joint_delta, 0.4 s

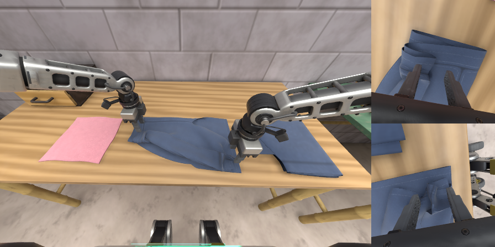R joints 106 46 -126 126 -95 64 -13, 339 -180 874, -1 0 -100, -100 1 1, 46. L joints 101 36 -125 89 -79 62 -44, 484 205 861, 0 0 -100, 100 -3 0, 41. Torso joints 408. Base. Head 0 48. Camera 119 0 1279, 67 0 -74, 0 -100 0

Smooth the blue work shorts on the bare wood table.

R409494517470426490517500 L461489486486474460516500 T498 B500500500
